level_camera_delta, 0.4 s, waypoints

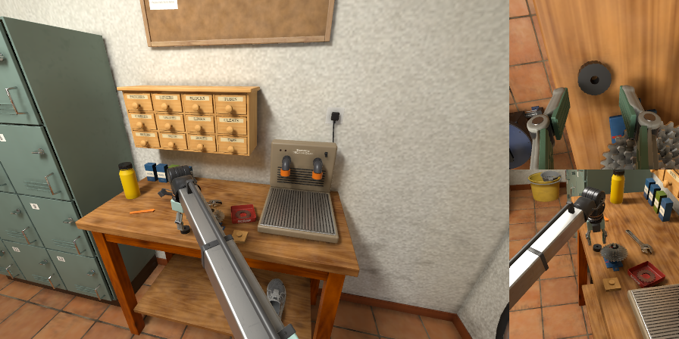R -286 552 712, -8 99 13, 30 -10 95, 51. Base. Camera 606, 0 41 91, 100 0 0

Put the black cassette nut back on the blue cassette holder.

R492536507484500491500 B500500500
